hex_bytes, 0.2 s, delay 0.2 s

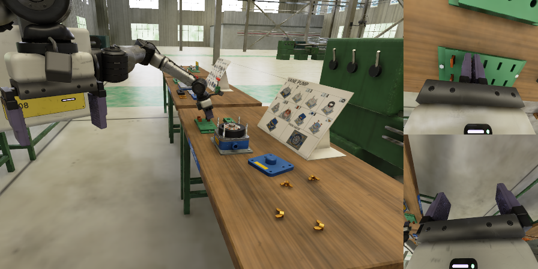R -203 125 349, 0 100 0, -72 0 -70, 94. L 53 391 1300, 33 94 7, 20 1 -98, 4. Camera 1256, 1 36 93, 100 -2 0

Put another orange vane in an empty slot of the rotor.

800800800800800800000859826714800800800FFF
